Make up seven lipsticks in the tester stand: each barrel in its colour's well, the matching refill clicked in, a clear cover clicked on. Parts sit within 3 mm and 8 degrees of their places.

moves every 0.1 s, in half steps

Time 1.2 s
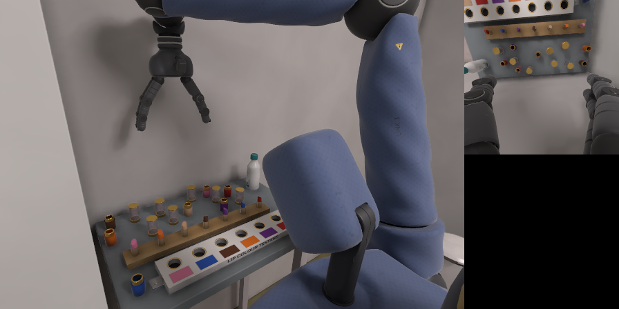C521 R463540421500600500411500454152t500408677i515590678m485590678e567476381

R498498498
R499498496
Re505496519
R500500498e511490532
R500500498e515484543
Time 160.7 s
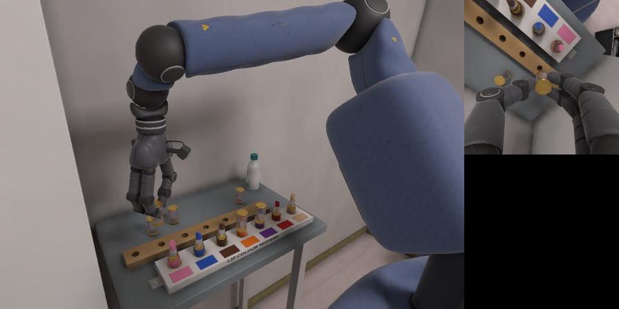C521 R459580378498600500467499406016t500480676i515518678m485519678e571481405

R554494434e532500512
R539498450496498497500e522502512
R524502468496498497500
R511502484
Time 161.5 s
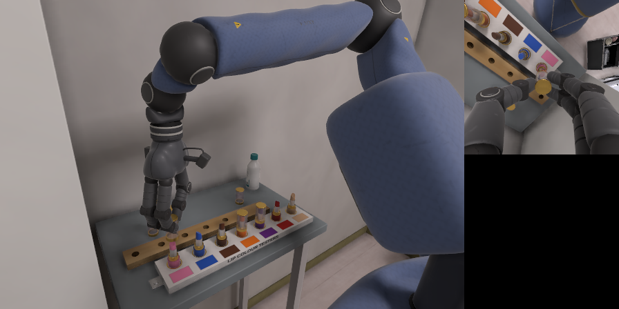C521 R471580364499600497469497405016t500480676i515518678m485519678e576481406

R499502496502500502500
R499506496503500505500
R501508496
R498508498
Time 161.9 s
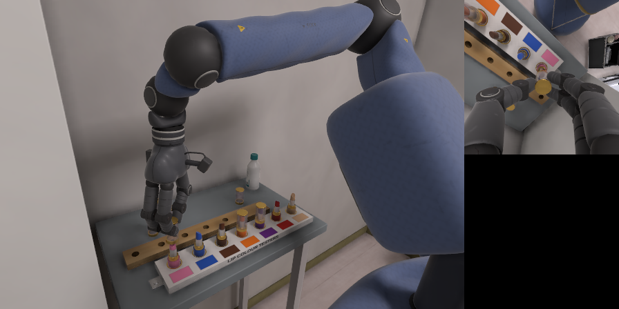C521 R471582364497600498469498405016t500480676i515518678m485519678e576481407

R498508498
R498510498
R500510498
R501510496
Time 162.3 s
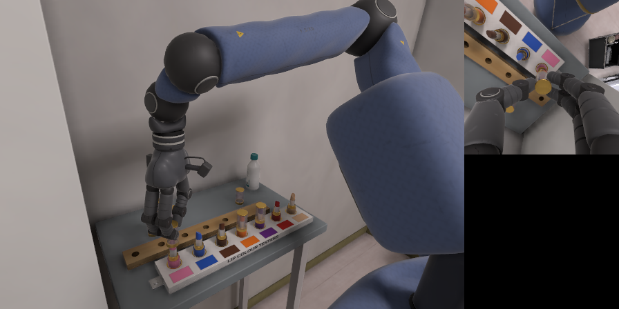C521 R471584364497600498469497405016t500480676i515518678m485519678e576482409

R499510496
R498510498
R498508498
R498508498
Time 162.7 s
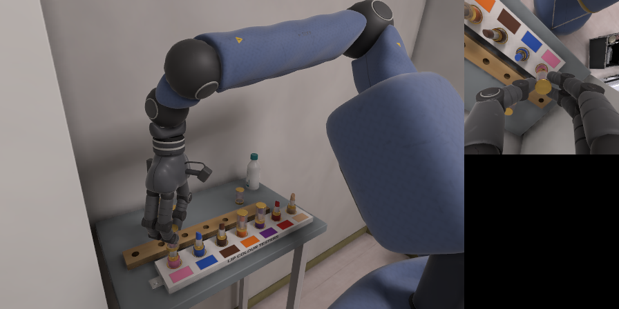C521 R471586364497600498469497405016t500480676i515518678m485519678e575484410

R500510498
R500510498
R498508498
R498510498
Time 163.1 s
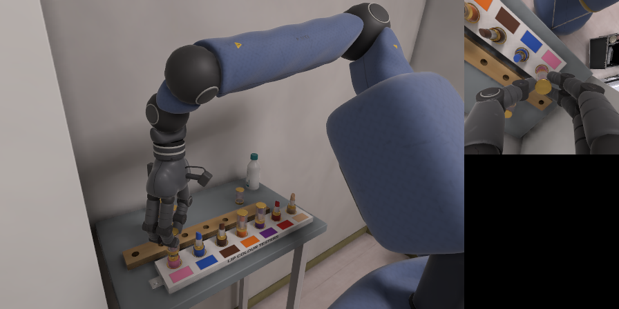C521 R471589364497600498469497405016t500480676i515518678m485519678e574485411

R498510498
R500510498
R501510496
R499510496e500502502
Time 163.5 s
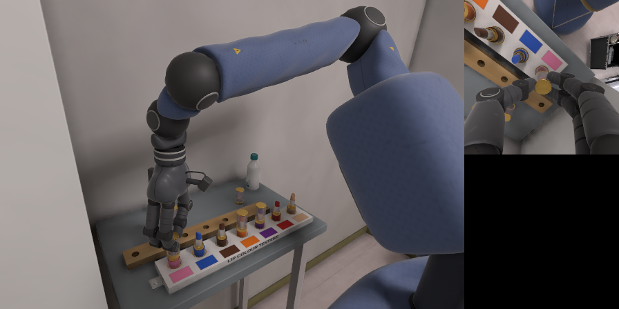C521 R471592364497600498469497405016t500480676i515518678m485519678e573486412

R498508498
R500508498
R498510498
R498510498
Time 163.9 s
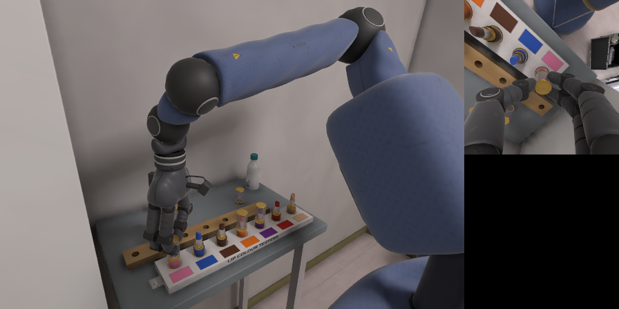C521 R471594364497600498469497405016t500480676i515518678m485519678e572487412

R498510498
R498514498
R498518498
hold
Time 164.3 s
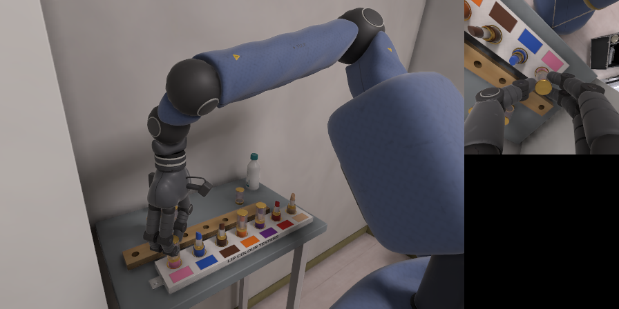C521 R471594364497600498469497405015t500481675i515518678m485519677e572487413

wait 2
R498508498
R498502498t500520491i500483493m500484494
R498502498t500507497i500494498m500494498
Rt500499500i500501500m500501500
R500502498t500498500i500502500m500502500
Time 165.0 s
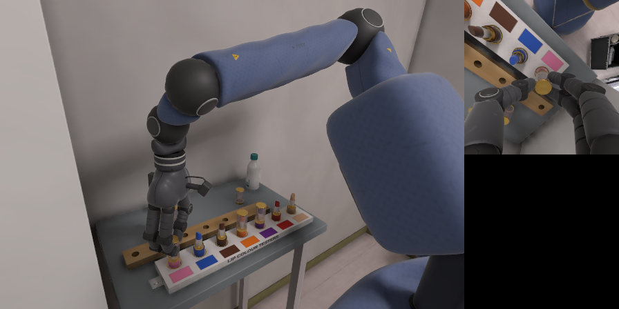C521 R471594364497600498469497405019t500479676i515520678m485520678e572487413

Rt500497500i500503500m500503500
Rt500496500i500504500m500504500
Rt500490500i500511500m500510500
Rt500492501
